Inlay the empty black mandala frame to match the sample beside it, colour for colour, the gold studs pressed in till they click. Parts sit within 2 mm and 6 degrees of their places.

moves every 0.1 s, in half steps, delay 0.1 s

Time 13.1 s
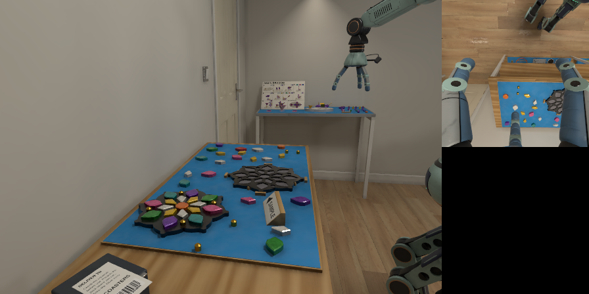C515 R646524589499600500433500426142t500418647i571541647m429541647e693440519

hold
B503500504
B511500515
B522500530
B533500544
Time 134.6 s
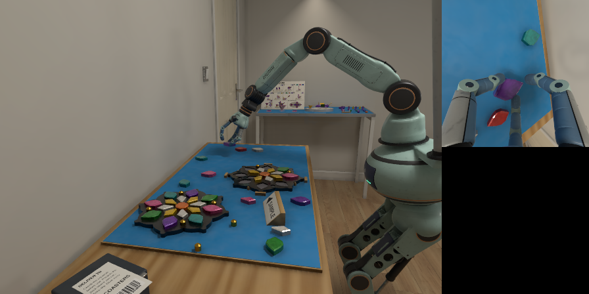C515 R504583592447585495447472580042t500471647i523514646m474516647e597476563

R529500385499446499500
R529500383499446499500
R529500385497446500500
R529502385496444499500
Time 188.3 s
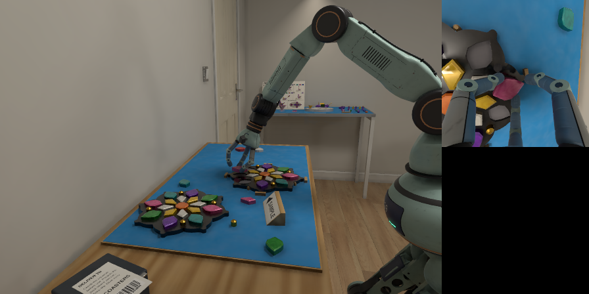C515 R512591522458591494444479580042t500469647i523513646m475515647e584471489

hold
hold
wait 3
R500502500
R500506500
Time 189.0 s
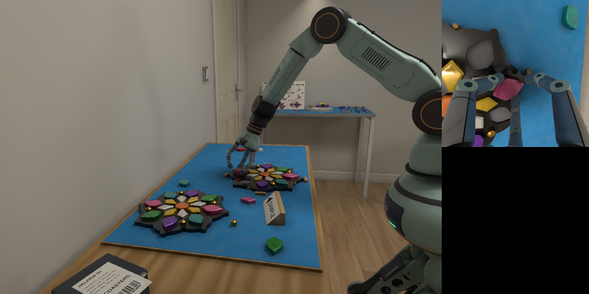C515 R512592522458591495444479580042t500469647i523513646m475515647e584472489

R500510500500502500500
R500512500
R501508499
hold
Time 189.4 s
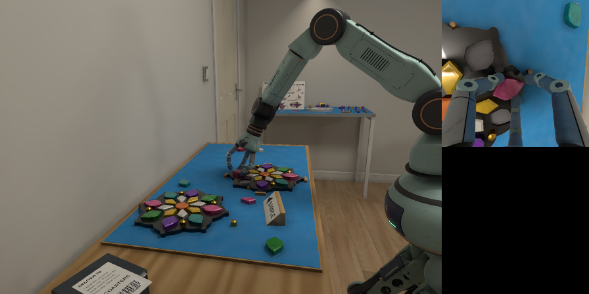C515 R512594522458591495445479581042t500469647i523513646m475515647e583473490

R500502500
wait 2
Rt500501500m501498500
Rt500499500m501500500
Rt500498500i502501500m498501500
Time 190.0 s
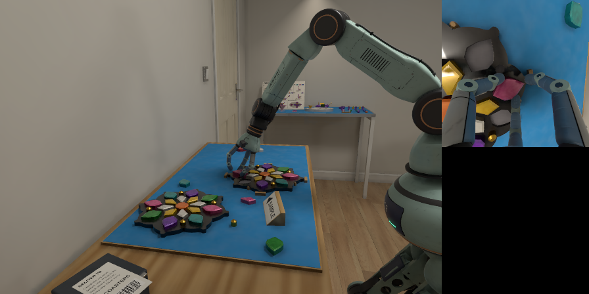C515 R512594522458591495445479581042t500470647i523513646m474516647e583473490

Rt500496500i503502500m497501500
Rm497501500
hold
hold
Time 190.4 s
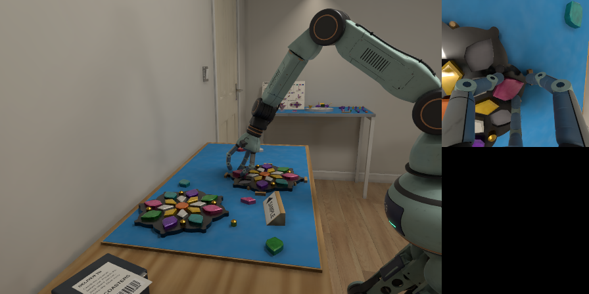C515 R512594522458591495445479581046t500468646i526515646m473517647e583473490

Rt500497501m497501500
R500498500
R500492500t500496501
R496480499m499500500
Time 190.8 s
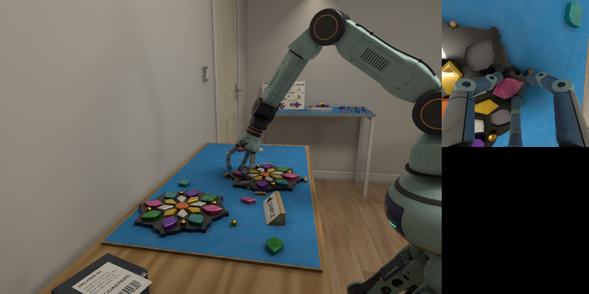C515 R512594522458591495445479581049t500466647i526515646m471518647e583473490

R487466496500502500500t500501500i502501500
R467466490499510501500i502501501
R443480483501518501500i502501501m501499500
R422492476501524501500
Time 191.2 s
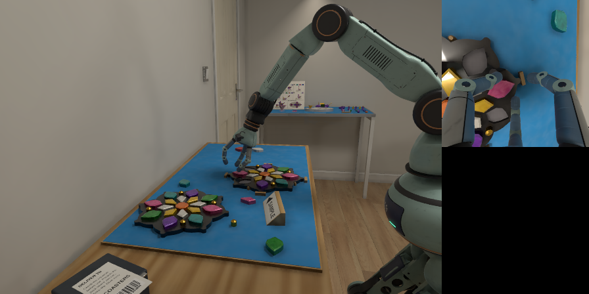C515 R507588520458591497449479583051t500466647i528516646m470518647e584470487

R404496469500528500500
R399500468500532500500
R395500466501534501500
R397500468501532501500
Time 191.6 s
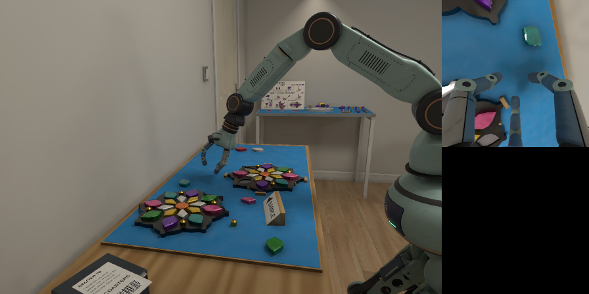C515 R486587514459591506468479593051t500466647i529516647m471517646e575476481

R399502468501532501500i501500500
R412508472501528501500
R429516478500522503500
R456516487500514503500
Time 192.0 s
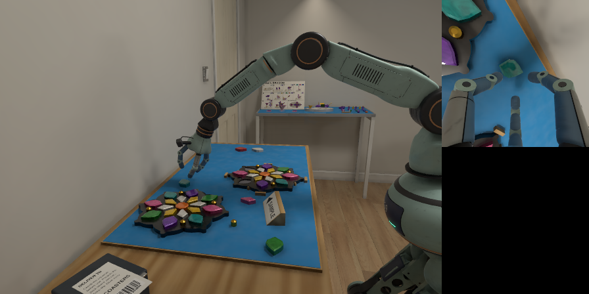C515 R466588507461591515489479597051t500466647i529516647m471517646e565490475

R479512493501508501500
R492506497
hold
hold
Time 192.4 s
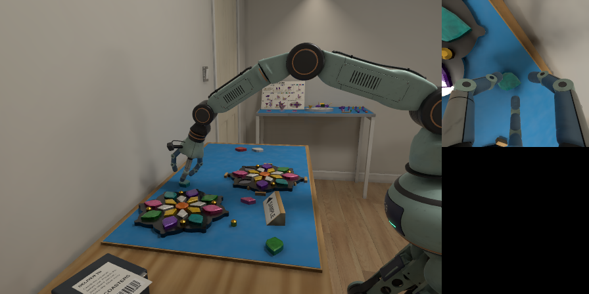C515 R461590506461590518494478597051t500466647i529516647m471517646e561497473

hold
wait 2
R497506503500502500500t500497500i502502500m497501500
R493512504499504499500
R490520504499506499500
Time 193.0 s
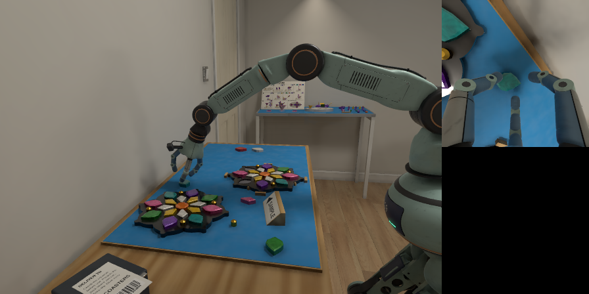C515 R461592506462591518496479598055t500464647i531518647m469517647e560499474

R490522504500506500500m499501500
R494520503
R496514501
R500508500
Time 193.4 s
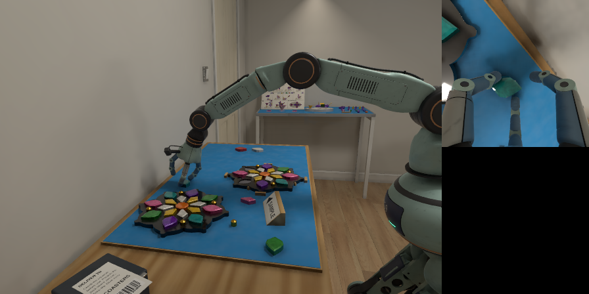C515 R459595507462591519498479598057t500464647i531518647m469518647e559503474

hold
hold
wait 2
Rt500506500i496497500m504498500
hold
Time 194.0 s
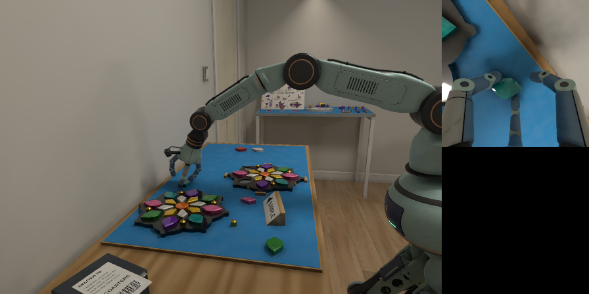C515 R459596507462591519498479598056t500464647i531518647m469518647e559503474

Rt500506500i496497500m504498500
Rt500504500i496498500m504498500
Rt500502499i498499499m502498499
Rt500503499i498499499m503497499
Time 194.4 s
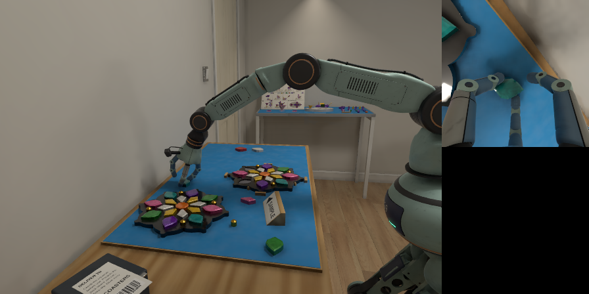C515 R459596507462591519498479598046t500470647i526515647m472517647e559503474

R500496500
R500488500
R503474503t500502499
R511458506
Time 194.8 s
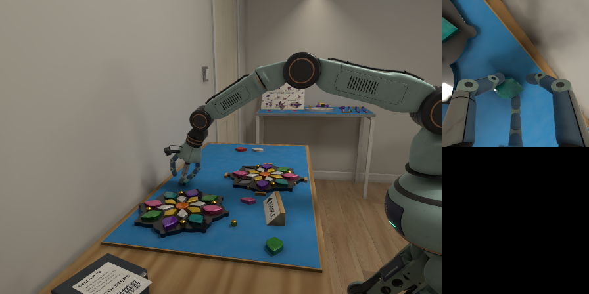C515 R459594507462591519498479598045t500470647i525514646m473517647e559503474

R531454514499496501500
R555466527499494501500
R575480535499492499500
R592492544499490499500
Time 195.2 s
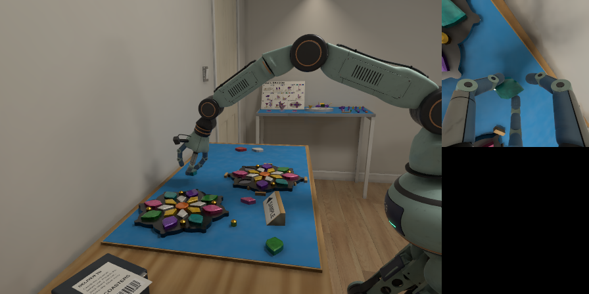C515 R468586511461590517495479598045t500470646i525514646m473517647e564491476

R599498548497490500500
R601498549497490500500
R599500548499490499500
R603500549499490499500
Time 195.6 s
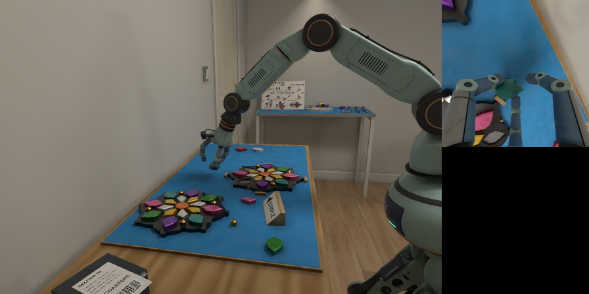C515 R490585522459590513488480597045t500470646i525514646m473517647e575477481

R602500548499490499500
R601500546497490500500
R592504544497490500500
R576510537499492499500
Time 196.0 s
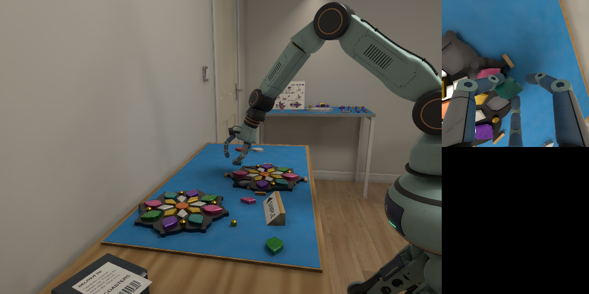C515 R512585533458590509481481596045t500470646i525514646m473517647e585469487

R555518527499494499500
R531526514
R514528506500498497500
R504520501
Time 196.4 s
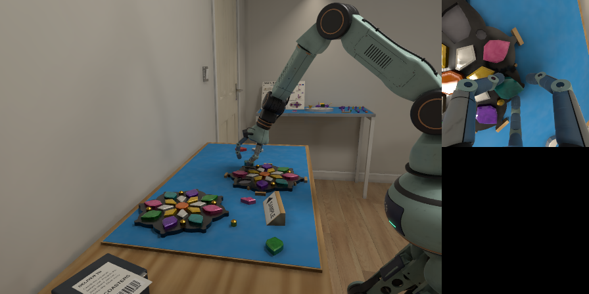C515 R522590538458590507477482596045t500470646i525514646m473517647e589468492

R500510500
hold
hold
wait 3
R501500501496502501500
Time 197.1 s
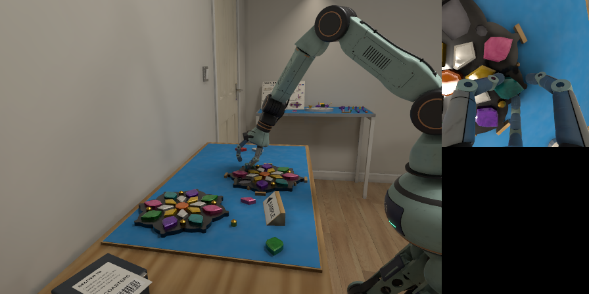C515 R522592538459591507477482596045t500470646i525514646m473517647e588470493

R501502501493502504500
R501504501494502503500
R500506500
R499510499
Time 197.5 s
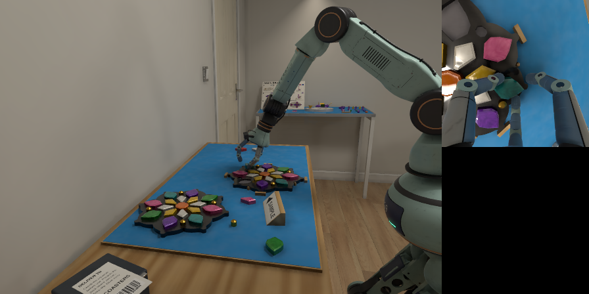C515 R522592538457590504478485596045t500470646i525514646m473517647e589470494

R500510500
R500506500
hold
hold
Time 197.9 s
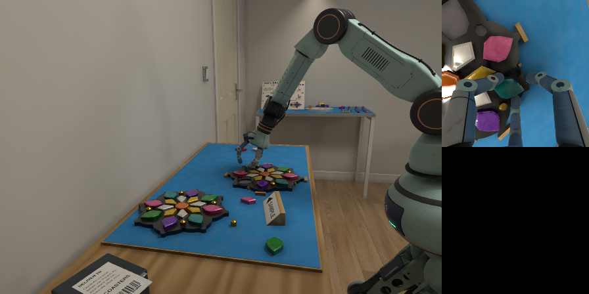C515 R522594538457590504478485596045t500469646i525514646m473516646e588471495

Rm501497499
hold
hold
Rt500501500m500499500
Rt500501500m500500501
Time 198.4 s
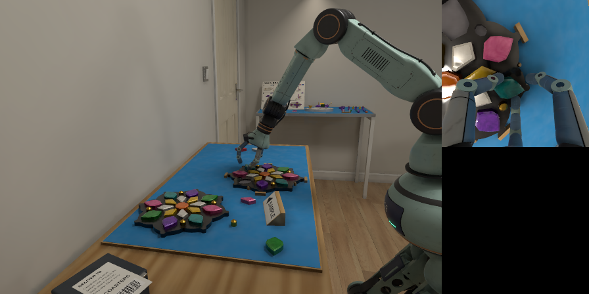C515 R522594538457590504478485596045t500469646i525514646m473516646e588472495

Rt500498500i502501500m498501500
Rt500498500
Ri502501500
Rt500499500
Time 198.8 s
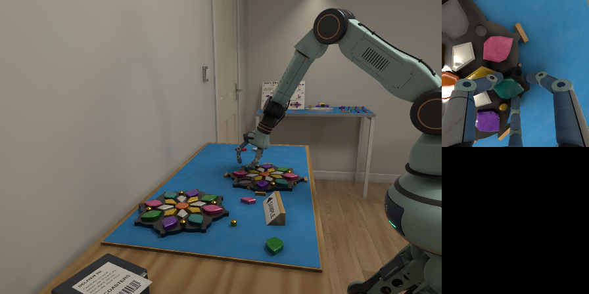C515 R522594538457590504478485596048t500467647i527515646m472517646e588472495

R500498500m498501501
R500490500m498502501
R501480496499500499500i501501500m499501501
R506468489499502496500i502501500
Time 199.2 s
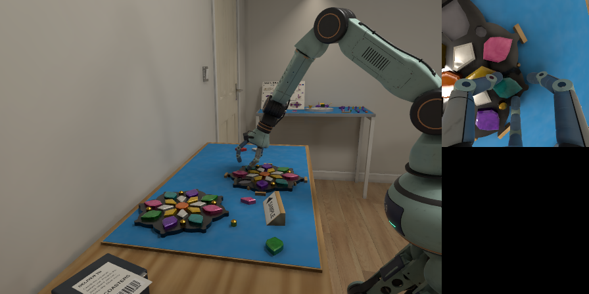C515 R522593538457590504478485597050t500466647i527516646m471518646e588471495

R513468465497504486500i502501501m500499500
R522478435496506473500t500499500
R531490412496510465500
R535498402494512460500
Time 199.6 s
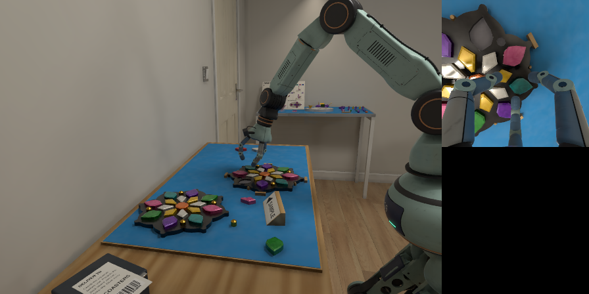C515 R527587527470595503480491598052t500466647i529517647m470517647e590465488

R536504407493512459500
R531510424494510466500
R518514450496506476500
R510512473
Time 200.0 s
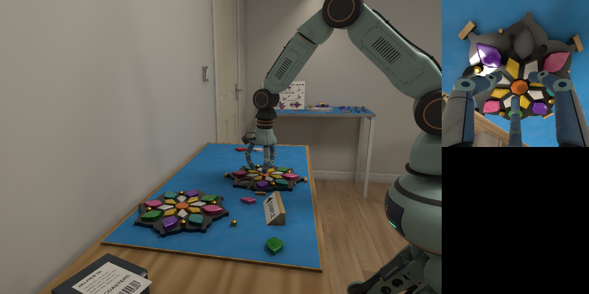C515 R535589508498600501487499599052t500465647i529517647m470517647e587463478

R503506492499500496500
hold
hold
R500500500
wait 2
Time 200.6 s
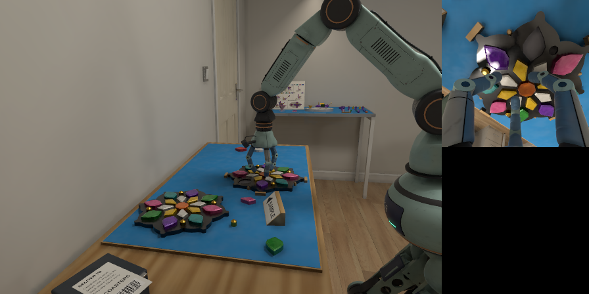C515 R535590507500600500487500599052t500465647i529517647m470517647e586463478

R501502499
R501506499
R501512499
R501516499
R500514497
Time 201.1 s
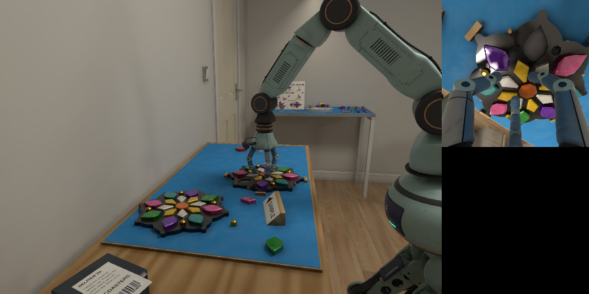C515 R536592507500600500487500599052t500465647i529517647m470517647e586464478

R499512499
R499508501
R499502504
R496500507
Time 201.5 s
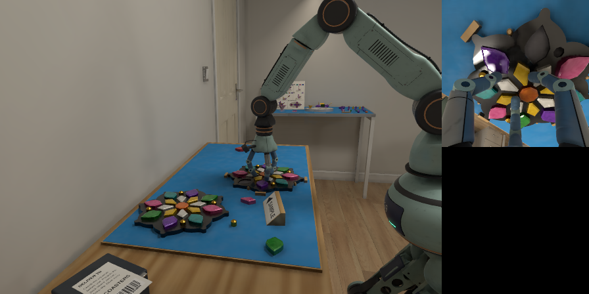C515 R535594507500600500487500599053t500465647i529517647m470517647e584465479

R494500509
R496500510
R496500510
R494500509
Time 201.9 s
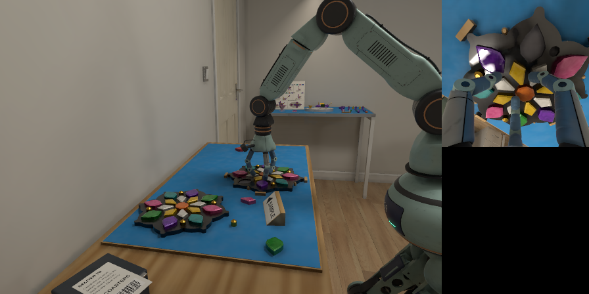C515 R534594509500600500487500599052t500465647i529517647m470517647e584466480

R494500509
Ri501501500
Ri501501500
R500494500
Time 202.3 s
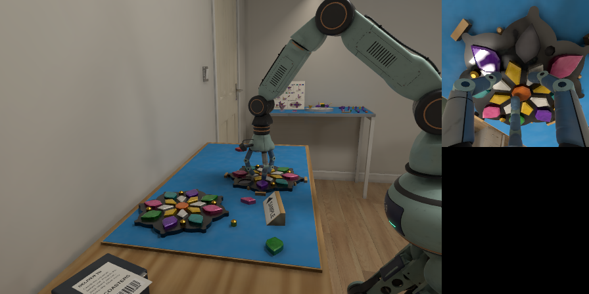C515 R533594510500600500487500599052t500465647i529516647m470517647e584467480

R497486500
R484480510
R470478518
R463484523
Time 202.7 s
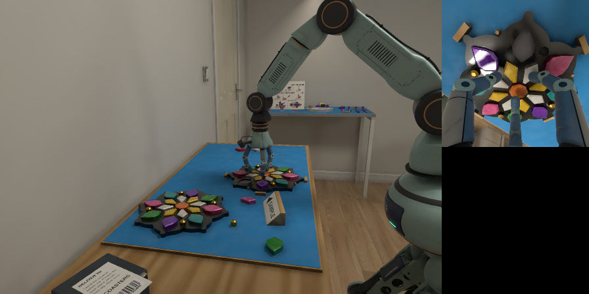C515 R531590511500600500487500599053t500465647i530517647m470517647e584466480

R466490523
R480494514
R493498504
hold
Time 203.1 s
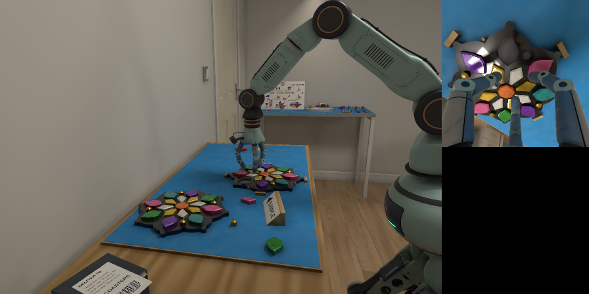C515 R525588515500600500487500599053t500465647i530517647m470517647e582469482

hold
hold
R499500493t500512500i490494500m510494500
R494498483500496500500
R490498459500490500500t500513500i489494500m510494500
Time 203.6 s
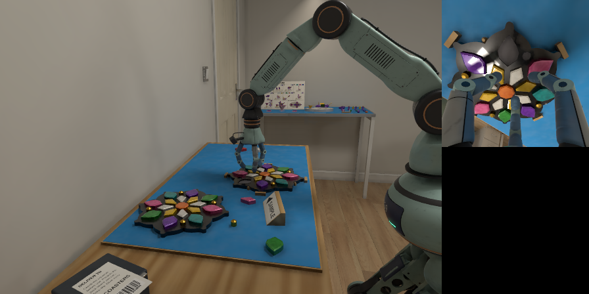C515 R525588514500600500487500599043t500471647i526515647m474515647e582469481

R483500432500484500500t500503499i497498499m503498499
R476500405500478500500t500506498i493496497m507496497
R471498390500472500500t500502499i498499499m502499499
R470500383500470500500t500505499i495497499m505497499
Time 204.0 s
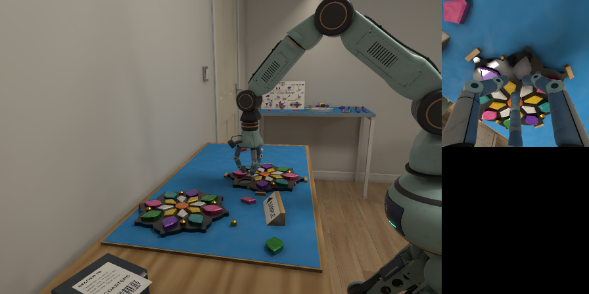C515 R522588500500600500476500597027t500479646i519511646m481511646e581467475

R470500383499472499500t500506498i493496497m507496497
R468500378497472500500t500500501i499500501m501500501
R468500378499470501500t500500501i500500501m500500501
R470500383500470500500t500496502i504503503m495503503
